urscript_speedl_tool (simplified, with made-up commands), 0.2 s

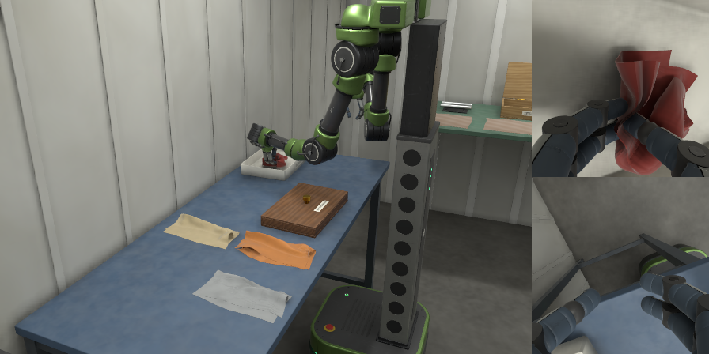R 433 647 2398, 1 100 -1, 75 -2 -67, 36, tips 0 -27 146, 12 26 146, -12 26 147. L 21 789 2137, 17 91 37, 37 -41 84, 0, tips 0 10 145, 12 -2 147, -12 -2 146. Base. Camera 1690, 0 38 93, 100 1 0

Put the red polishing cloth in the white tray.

right: speedl(in_tool([0.000, 0.000, 0.000, 0.00, 0.00, 0.00]), a=5)
right: rq_move(183)
right: set_thumb([0.000, 0.000, 0.000])
right: set_index([0.000, 0.000, 0.000])
right: set_middle([0.000, 0.000, 0.000])
left: speedl(in_tool([0.000, 0.000, 0.000, 0.00, 0.00, 0.00]), a=5)
left: rq_move(255)
left: set_thumb([0.000, 0.083, 0.039])
left: set_index([0.000, -0.094, 0.033])
left: set_middle([0.000, -0.089, 0.035])
set_base([0.000, 0.000, 0.00])
